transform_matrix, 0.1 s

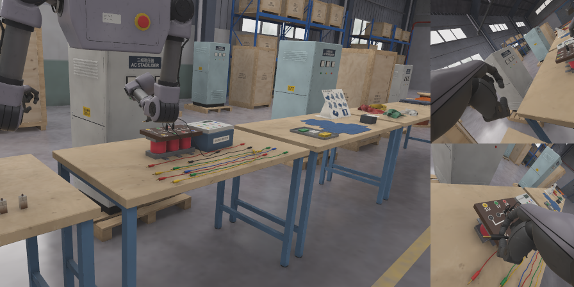R 443 -324 210, 4 2 -100, 65 -76 1, 0, tips 14 35 108, 21 54 110, 5 45 63, -12 43 55, -28 40 51. L 512 173 285, 43 -43 -80, -61 51 -60, 10, tips 16 -29 109, 22 -64 110, 5 -44 74, -11 -40 66, -27 -38 60. Base. Camera -1064 356 552, 79 -56 -26, -56 -82 7
right matrix: 0.761 0.647 0.043 0.443 0.647 -0.762 0.019 -0.324 0.046 0.013 -0.999 0.210; gripper: 0.000; thumb: 0.014 0.035 0.108; index: 0.021 0.054 0.110; middle: 0.005 0.045 0.063; ring: -0.012 0.043 0.055; little: -0.028 0.040 0.051
left matrix: -0.668 -0.610 0.427 0.512 -0.743 0.513 -0.429 0.173 0.042 -0.604 -0.796 0.285; gripper: 0.010; thumb: 0.016 -0.029 0.109; index: 0.022 -0.064 0.110; middle: 0.005 -0.044 0.074; ring: -0.011 -0.040 0.066; little: -0.027 -0.038 0.060
base: 0.000 0.000 0.000

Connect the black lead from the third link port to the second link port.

right matrix: 0.746 0.664 -0.048 0.459 0.653 -0.744 -0.141 -0.343 -0.129 0.074 -0.989 0.246; thumb: 0.018 0.049 0.101; index: 0.021 0.040 0.101
left matrix: -0.668 -0.610 0.427 0.512 -0.743 0.513 -0.430 0.173 0.043 -0.604 -0.796 0.285; index: 0.023 -0.063 0.110; middle: 0.005 -0.044 0.075; little: -0.027 -0.038 0.059
